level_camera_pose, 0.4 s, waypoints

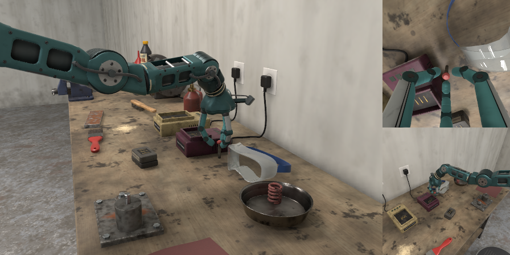R 79 336 940, 5 100 4, -55 6 -83, 27, tips 0 -22 153, 19 11 153, -19 11 153. Camera 393, 0 30 95, 100 1 0
R520584485505600504445506417027t500500500i500500500m500500500

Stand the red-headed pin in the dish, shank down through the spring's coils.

R520584485505600504445506417015t500506500i494496500m506496500
